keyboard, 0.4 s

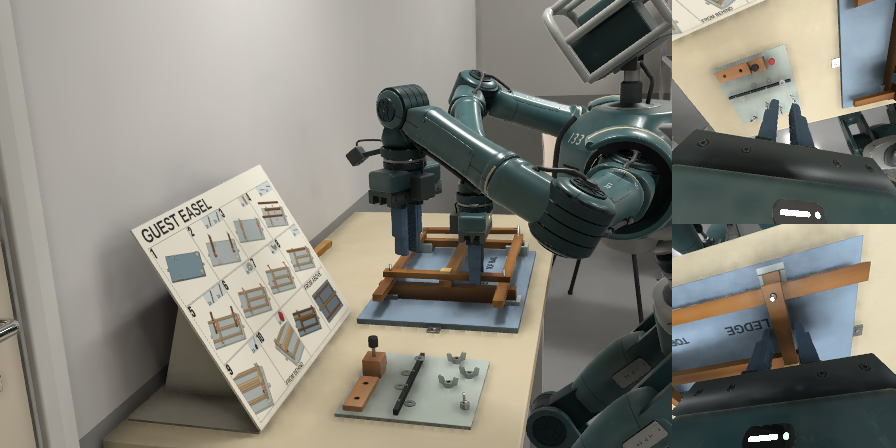R 230 478 1393, 0 100 -1, -29 -1 -96, 30. L 88 347 1160, 0 100 0, 74 0 68, 16. Base. Camera 1323, -2 26 97, 100 6 0

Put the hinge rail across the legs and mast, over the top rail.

R> r15 w1
